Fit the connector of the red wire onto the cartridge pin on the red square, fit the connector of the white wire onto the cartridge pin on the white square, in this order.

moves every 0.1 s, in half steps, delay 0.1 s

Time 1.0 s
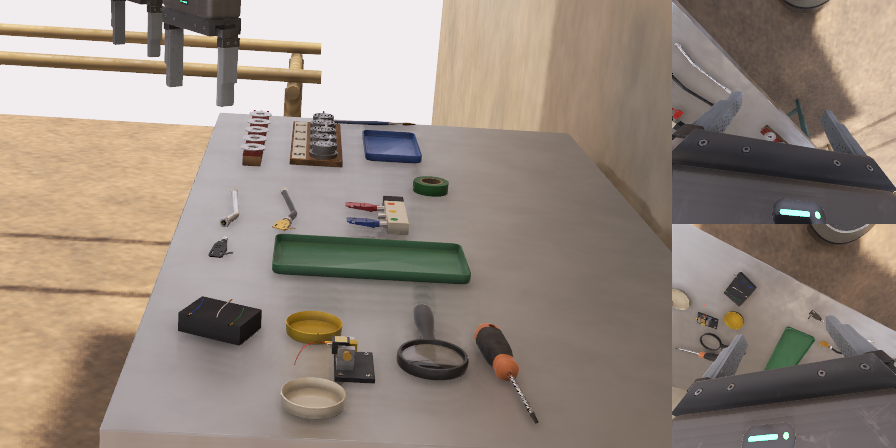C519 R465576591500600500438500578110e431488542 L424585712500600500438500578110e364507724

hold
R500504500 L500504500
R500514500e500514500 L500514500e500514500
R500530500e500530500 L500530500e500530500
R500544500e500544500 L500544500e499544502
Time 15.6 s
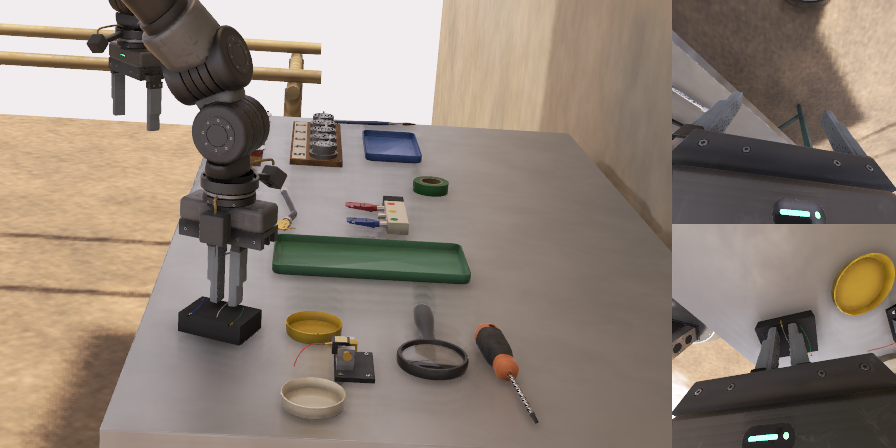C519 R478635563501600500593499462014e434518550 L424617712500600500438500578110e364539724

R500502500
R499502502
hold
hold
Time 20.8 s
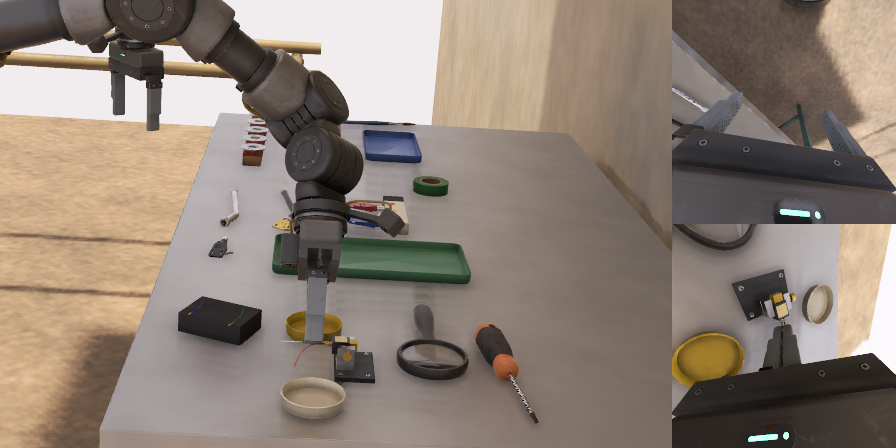C519 R506634536500582443501443418001e454542574 L424617712500600500438500578110e364539724

R509500501
R509500501
hold
hold
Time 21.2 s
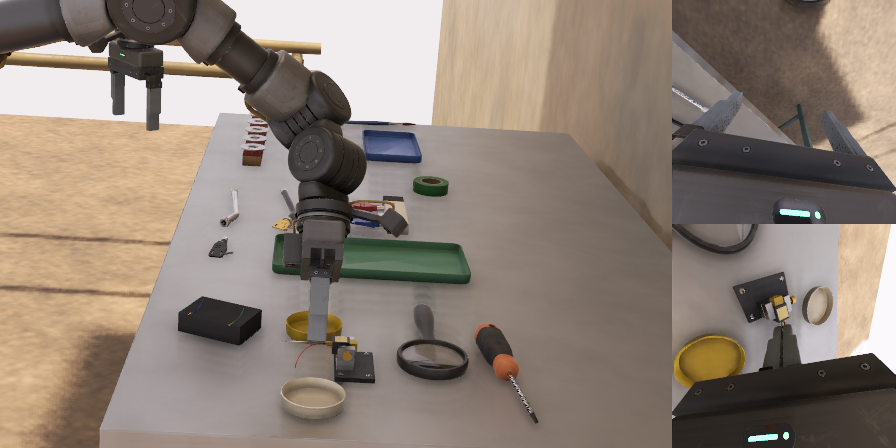C519 R507634536500582443501443418001e454543575 L424616712500600500438500578110e364539724

R504500501
R502500501
hold
hold
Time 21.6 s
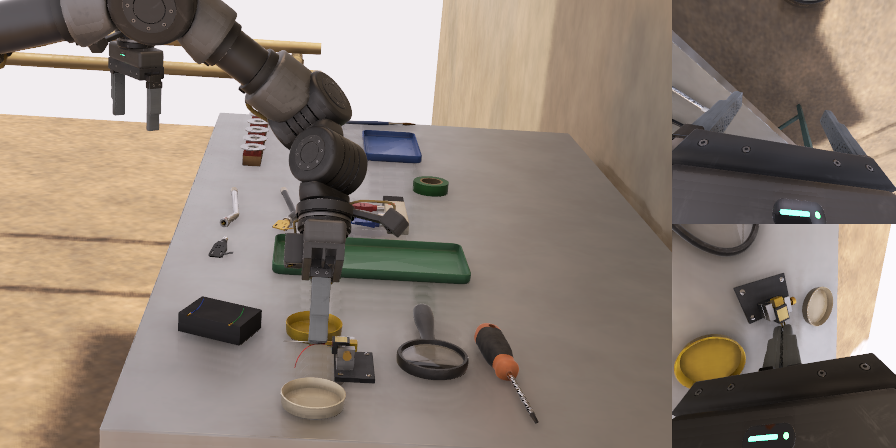C519 R507634536500582443501443418001e454542575 L424617712500600500438500578110e364539724

hold
R502500501500500500515
hold
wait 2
R499496502
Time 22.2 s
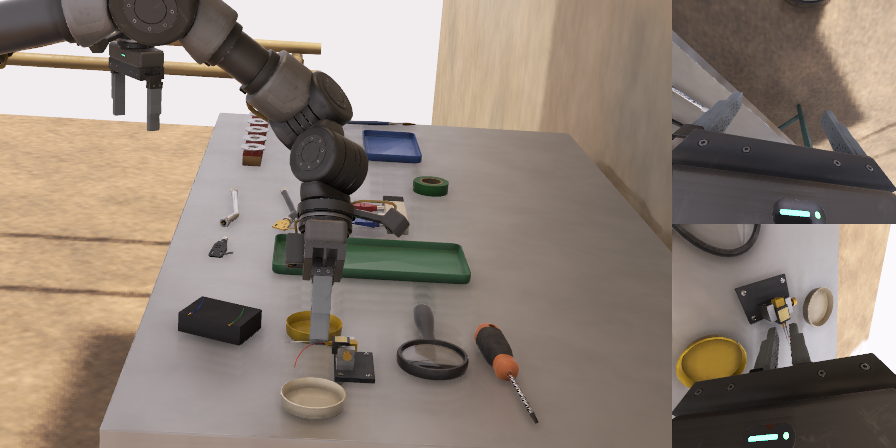C519 R508634537500582443501443418016e454543575 L424617712500600500438500578110e364539724

R500488507
R495472514508500499500
R491456516526500498500
R483444510540500499500
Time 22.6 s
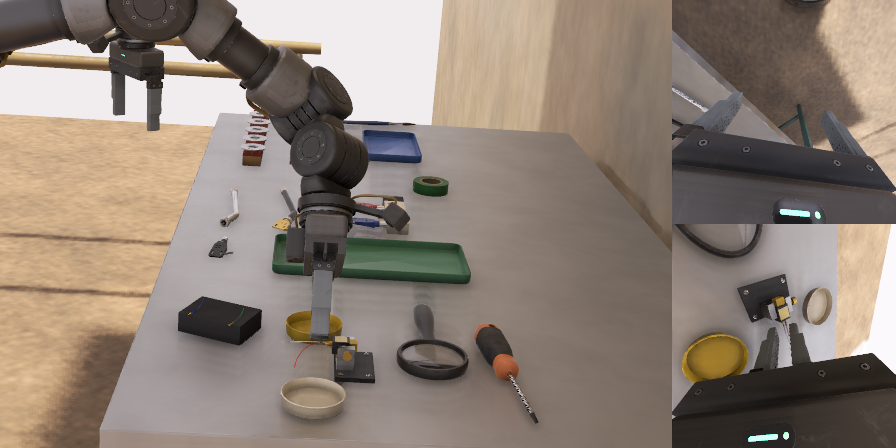C519 R508632538501583444501444417016e453540574 L424617712500600500438500578110e364539724

R479442505546500501500
R479452502540500502500
R487466501528500502500
R492480501514500500500
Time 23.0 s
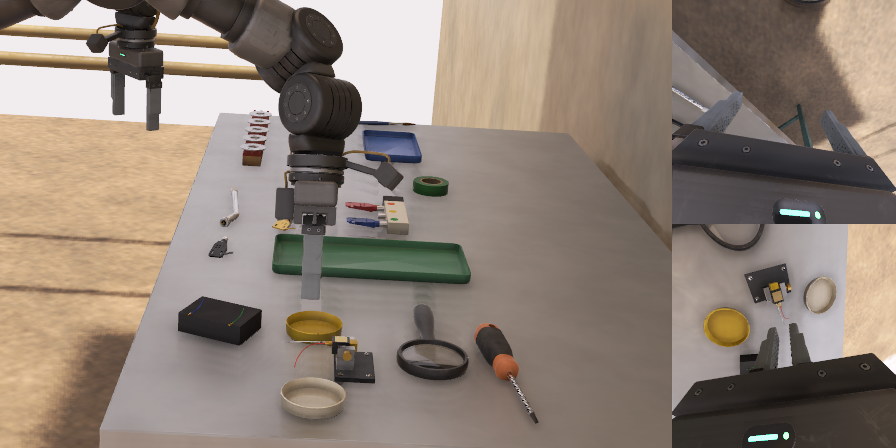C519 R504621540501595470501470405016e445529558 L424616711500600500438500578110e364539724

hold
hold
hold
hold
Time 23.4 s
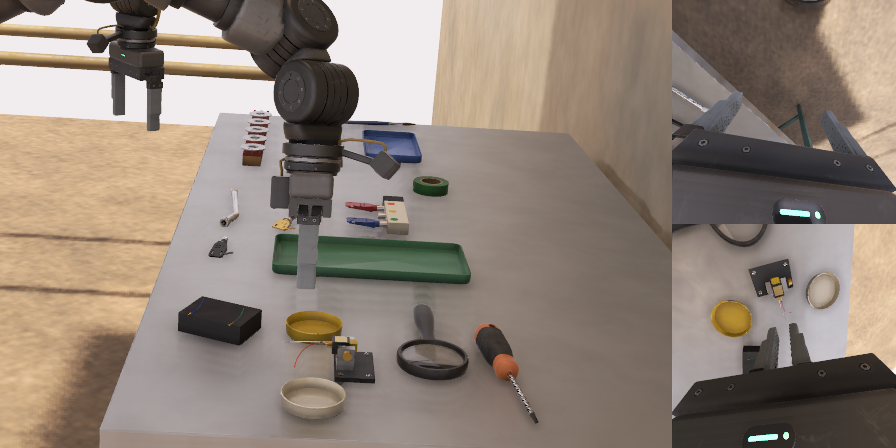C519 R503618540501597476501476403016e442528554 L424617712500600500438500578110e364539724

hold
R500498500
hold
hold
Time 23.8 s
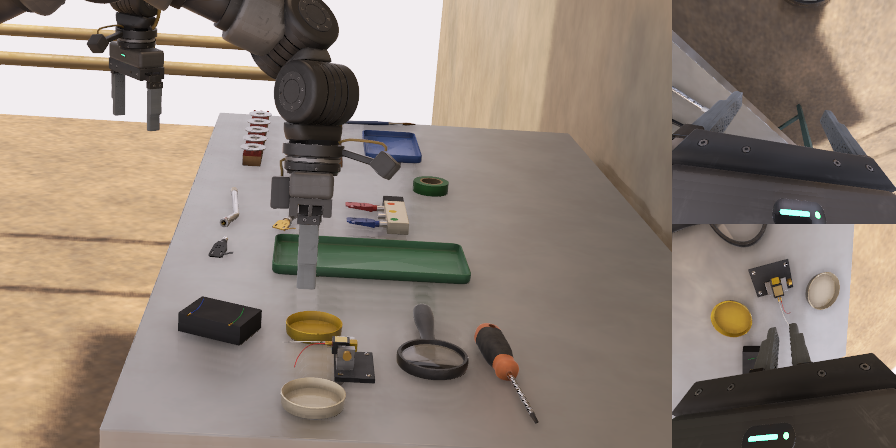C519 R503618540501597476501476403016e442527554 L424617712500600500438500578110e364539724

hold
hold
hold
hold
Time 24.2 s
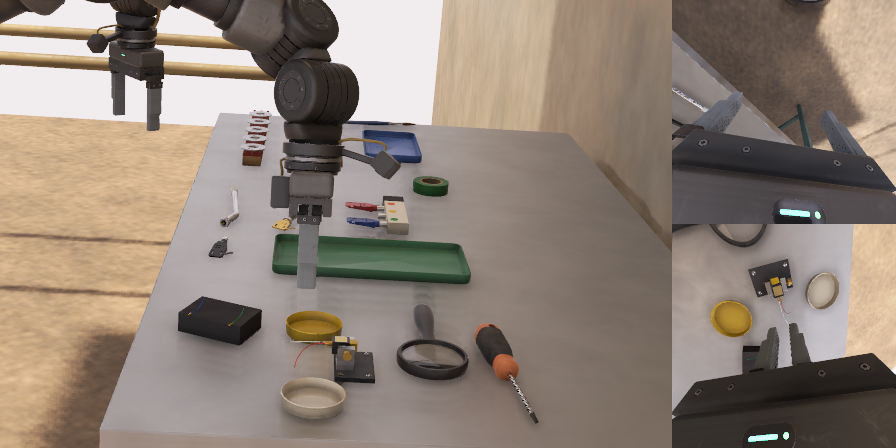C519 R503618540501597476501476403016e442527554 L424617712500600500438500578110e364539724

done
